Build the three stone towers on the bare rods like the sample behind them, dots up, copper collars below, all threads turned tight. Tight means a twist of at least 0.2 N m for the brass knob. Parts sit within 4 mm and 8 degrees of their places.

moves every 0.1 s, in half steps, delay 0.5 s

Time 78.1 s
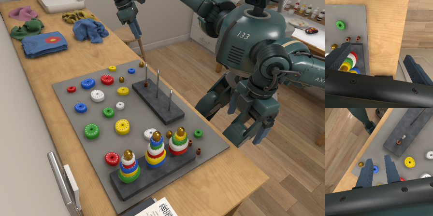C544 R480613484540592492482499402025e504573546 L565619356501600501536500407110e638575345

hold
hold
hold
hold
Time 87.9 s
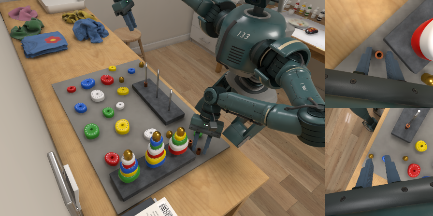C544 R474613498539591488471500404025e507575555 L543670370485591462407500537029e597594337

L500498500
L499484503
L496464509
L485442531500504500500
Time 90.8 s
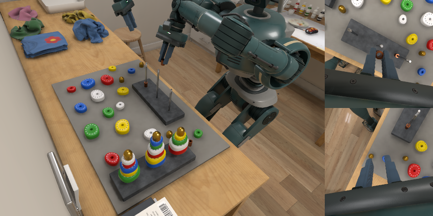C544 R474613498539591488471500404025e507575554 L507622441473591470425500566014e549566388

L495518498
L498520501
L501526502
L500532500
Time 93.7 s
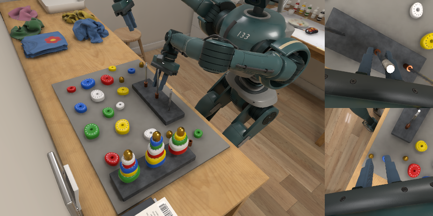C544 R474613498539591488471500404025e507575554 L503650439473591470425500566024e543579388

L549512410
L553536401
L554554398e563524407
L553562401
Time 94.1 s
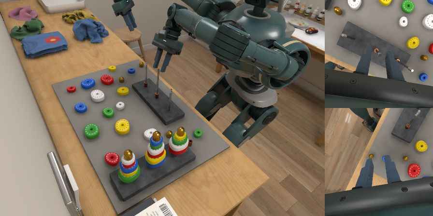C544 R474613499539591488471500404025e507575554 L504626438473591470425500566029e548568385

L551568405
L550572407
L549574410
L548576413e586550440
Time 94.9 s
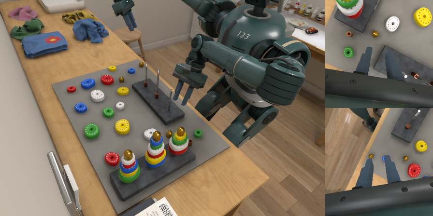C544 R474613498539591488471500404025e507575555 L525641399473592470425500566029e574578350

L506516490
hold
hold
hold
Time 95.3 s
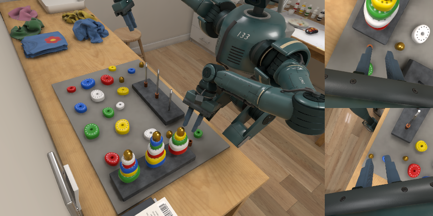C544 R474613498539591488471500404025e507575555 L534656383473592470425499567029e591588339

L498514501
L498532501
L501542502
L501542502
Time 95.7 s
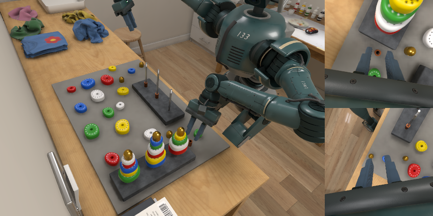C544 R474613498539591488471500404025e507575555 L536661379473591470425500567029e595591338

L500532500
L500520500500500500471
L500508500
L500504500
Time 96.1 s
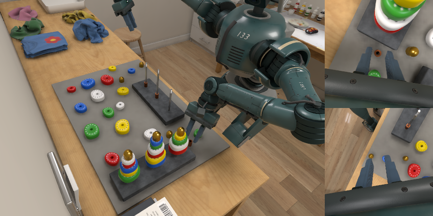C544 R474613498539591488471500404025e507575554 L536665379473591470425500567029e594593338

hold
hold
hold
L500498500
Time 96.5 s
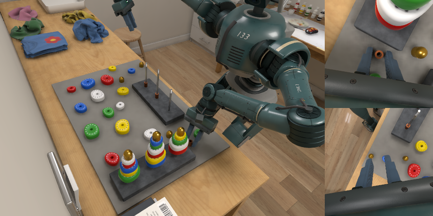C544 R474613498539591488471500404025e507575554 L536671379473591470425500567022e592596338

L497484504e498486501
L495464512e493474504
L487436534500502500500
L477414558500504500500
L470404575499506498500
L467404586499506498500e425436550
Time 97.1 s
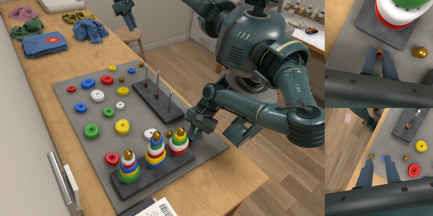C544 R474613498539591488471500404025e507575554 L536671379473591470425500567015e592596338

L464408594500506500500e425434559
L463414597503508501500e430440569
L463430595502506499500
L466448589500504500500
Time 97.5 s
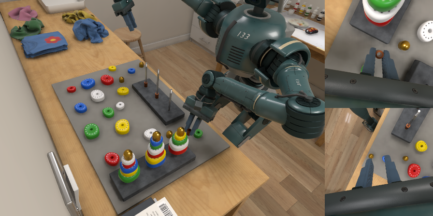C544 R474613498539591488471500404025e507575555 L533659386472591470426500568015e586589341

L474472571
L483488545501502502500
L493498520
L497500506
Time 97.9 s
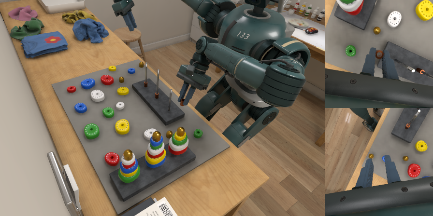C544 R474613498539591488471500404025e507575554 L526639406471591471430500571015e571575353

hold
hold
L497502495
L492504493
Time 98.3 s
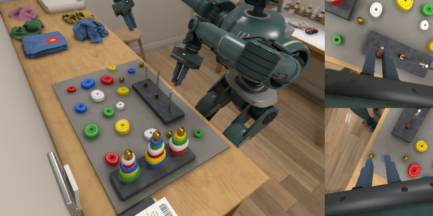C544 R474613499539591488471500404025e507575554 L520631421471591472431500572015e560570366

L489506492
L486508491
L489512492
L493514495
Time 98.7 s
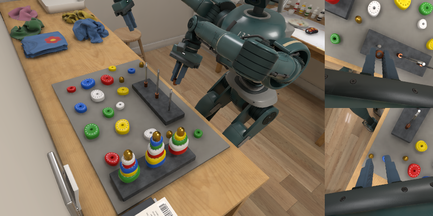C544 R474613498539591488471500404025e507575554 L520631422470591472431500573015e559570366

L496518497
L498520501
L500526500
L500532500
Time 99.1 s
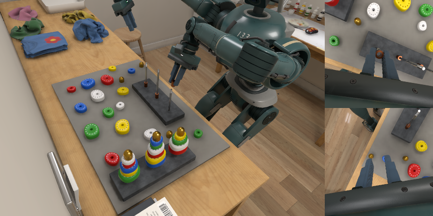C544 R474613498539591488471500404025e507575554 L517632420470591472431500573015e559571366

L500546500
L501560502e485522506
L501582502
L498584501
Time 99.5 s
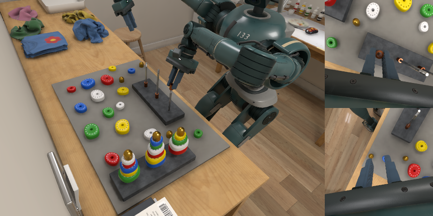C544 R474613498539591488471500404025e507575555 L516636420470591472431500573015e559573365

L501572502
L500564500
L500546500
L501528502500500500510
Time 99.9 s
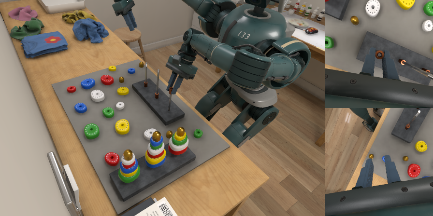C544 R474613499539591488471500404025e507575555 L517645420470591471431500572015e556577366

L501512502
L500504500
hold
hold
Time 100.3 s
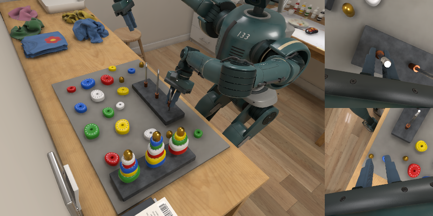C544 R474613498539591488471500404025e507575555 L516661420470591472431500573015e552586367

hold
R494502494500510500500 L500480500
R487506489500524500500 L500456500
R477522478500542500500 L500424500e518454495
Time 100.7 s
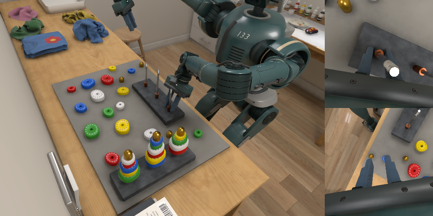C544 R474613498539591488471500404025e507575555 L516665420470591472431500573025e551588367

R467540472500558500500 L499398498e528438492
R460550467501568502500 L501380493
R458554464501572502500 L503376485499496498500
R458558464500572500500e498510505 L506386460500488500500
R457560466498572501540 L509400432500482500500
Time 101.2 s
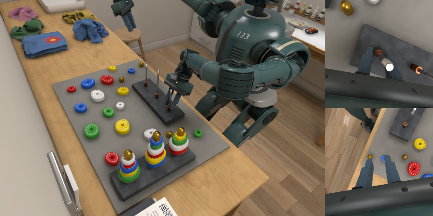C544 R473614497538591485464500407025e507575554 L516660420470591472431500573025e552586367

R457560466499572503540 L513422407500476500500
R457560466501570502540 L517444393499474498500
R455562467500570500540 L519460383499472498500
R456564469500570500535 L521472378499472498500e576510452
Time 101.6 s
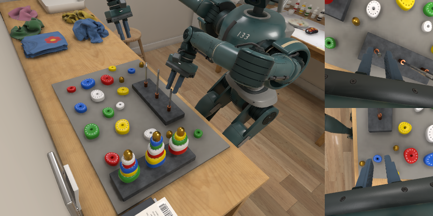C544 R465624490527591470425500434025e506579555 L517636418471591472430500572025e559573365

R457564471499570503500e489512483 L520482376498474501500
R460564472499568503500e484522479 L519490379498476501500
R464562476500562500500e484518475 L518496386499480498500
R471556479500552500500e481518469 L515500397499486498500
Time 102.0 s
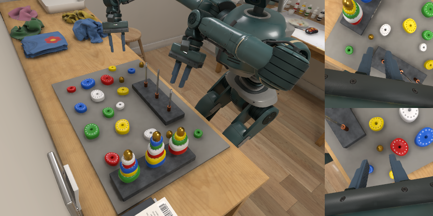C544 R455637483508591460402500481047e505581555 L519619400476591468420500560025e574568355

R479542486500536500500e489514479 L512504425498492501500
R487528493498522501500e492516489 L508504455498496501500
R495512498 L501502481
hold
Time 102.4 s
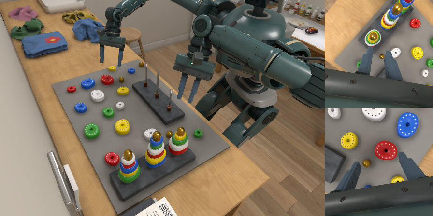C544 R446650477487591461405500532082e502584551 L524614374482592464410500543025e590572345

R500500500 L500500500
hold
R500502500
R500516500502502499500
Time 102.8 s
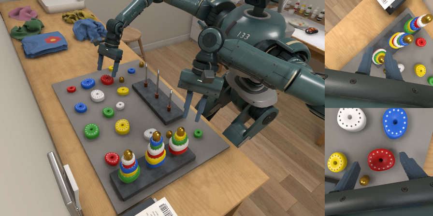C544 R441660473477591466418500557082e499587546 L526615357485592463407500537025e599577341

R500530500
R500540500500500500500
R501542502
R501534502
R500522500500500500460
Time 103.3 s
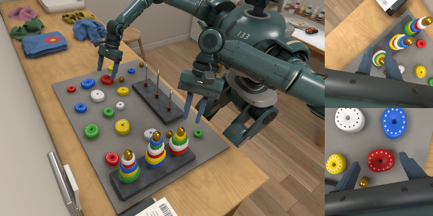C544 R441661474476591466419500558082e499588546 L526615357485591462407500537025e599577341

R500508500500500500460
R500502500500500500460
R502500499500500500460
R502500499500500500490
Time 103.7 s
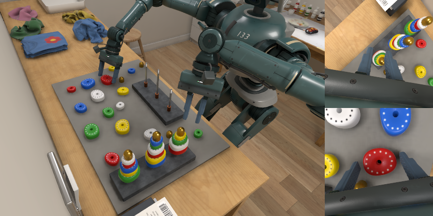C544 R441669474476591467419500559082e498591545 L526614357485591462407500537025e599577341

R500500500500500500490
R500498500500500500490
R500484500
R503462496
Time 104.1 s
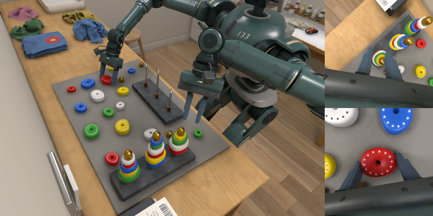C544 R441671474476591467419500559067e498592545 L526614357485591462407500537025e599577341

R518430488500502500500
R538406477500504500500
R558400469500506500500e520434507
R572406461500506500500
R582418454500506500500
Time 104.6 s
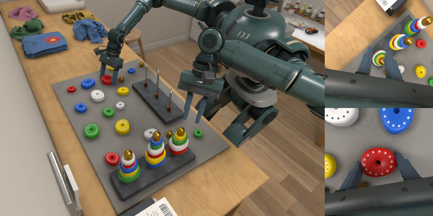C544 R441670474476591467419500559067e498592545 L526615357485591462407500537025e599577341

R587424451500508500500
R592430448500508500500
R596436446499508498500
R599444444501508497500
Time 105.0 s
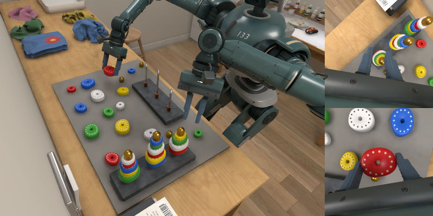C544 R448652469475591467421500561067e501582547 L526615357485591462407500537025e599577341

R599450444502508499500e520442453
R603458442500510500500e524440444
R606464443499510498500e526444438
R607476442499508498500
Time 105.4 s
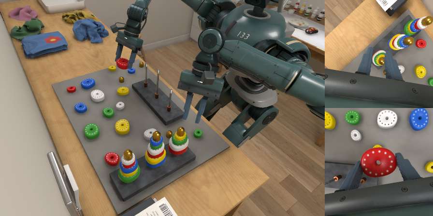C544 R467636459473591469424500565067e505570545 L526615357485591462407500537025e599577341

R606492443500508500500
R591518449500508500500
R570540462499506498500
R539542479
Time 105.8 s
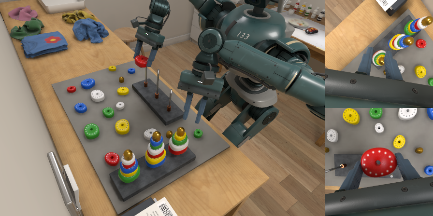C544 R489625447471591471429499570067e509558535 L526615357485591462407500537025e599577341

R517534493
R504518498
R500506500
hold
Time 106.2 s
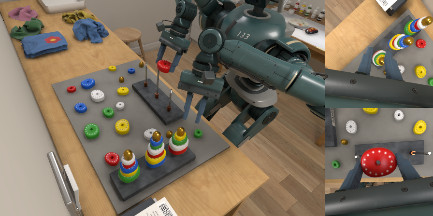C544 R510624435469591474433499575067e515548519 L526614357485591462407500537025e599577341

hold
R499500489498502501500e509494486
R498500476497502504500
R497500461497500506500
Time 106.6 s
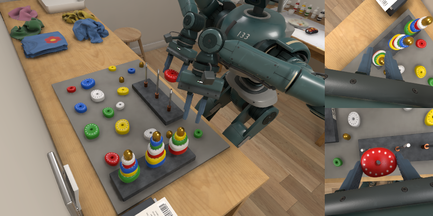C544 R516631432470591473434500575067e515549512 L526615357485591462407500537025e599577341

R497502452494500506500
R498504458494500506500
R498506471
R499512485
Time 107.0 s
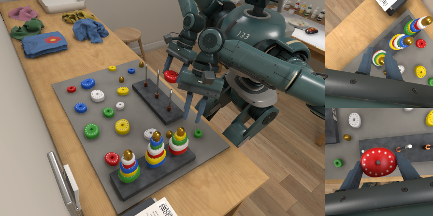C544 R516631431469591473435500576067e516548511 L526614357485591462407500537025e599577341

R500516496498500501500
R500520500
R501522502
R500530500
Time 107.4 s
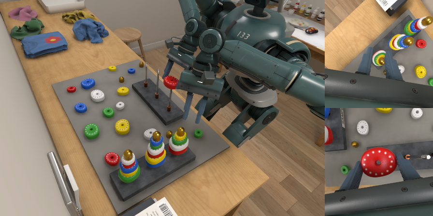C544 R515632422465589470435500576067e517549503 L526615357485591462407500537025e599577341

R503550501
R504574503
R497572504e496524463
R497566504e495526466
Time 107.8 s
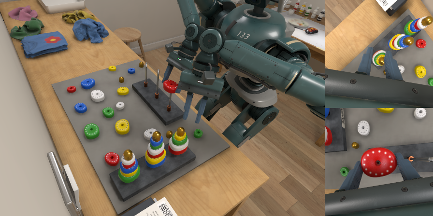C544 R515636421464588469435500576067e517550500 L526614357485591462407500537025e599577341

R499558503e493526470
R499542503e493520479
R499526503502500499510
R499512503
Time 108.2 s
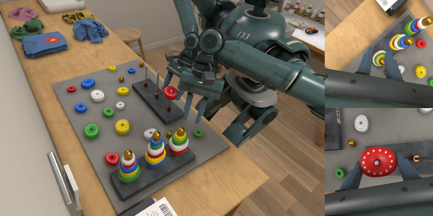C544 R515646420464588469435500576067e516553495 L526615356485591462407500537025e599577341

hold
hold
hold
hold
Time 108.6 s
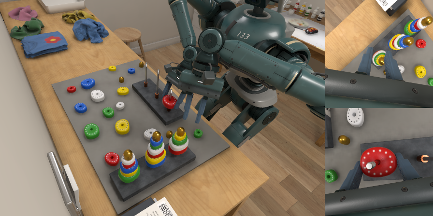C544 R515657420464588469435500576066e515558489 L526614357485591462407500537025e599577341

R500480500
R498454501
R496418502
R492390502500502500500
R477378508500508500500e518454563
